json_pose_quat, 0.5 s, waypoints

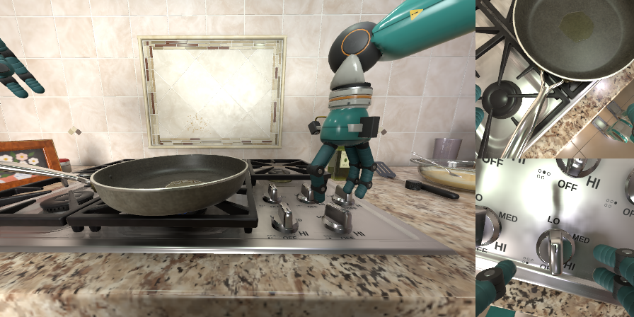R 481 -187 73, 1 -1 -100, 34 -94 1, 70, tips 0 -44 145, 12 43 147, -12 43 146. L 449 325 260, 34 -34 -88, -71 -70 0, 126, tips 0 76 145, 12 -74 147, -12 -74 147. Base. Head 0 10. Camera 201 0 186, 98 0 -18, 0 -100 0
{"right": {"position": [0.481, -0.187, 0.073], "rotation": [0.004, 0.985, 0.171, 0.005], "gripper": 0.070, "thumb": [0.000, -0.044, 0.145], "index": [0.012, 0.043, 0.147], "middle": [-0.012, 0.043, 0.146]}, "left": {"position": [0.449, 0.325, 0.260], "rotation": [0.096, 0.894, -0.372, 0.229], "gripper": 0.126, "thumb": [0.000, 0.076, 0.145], "index": [0.012, -0.074, 0.147], "middle": [-0.012, -0.074, 0.147]}, "base": [0.000, 0.000, 0.000], "head": [-0.001, 0.181]}

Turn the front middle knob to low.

{"right": {"position": [0.461, -0.187, 0.178], "rotation": [0.005, 0.985, 0.170, 0.003], "thumb": [0.000, -0.044, 0.146], "middle": [-0.012, 0.043, 0.147]}}
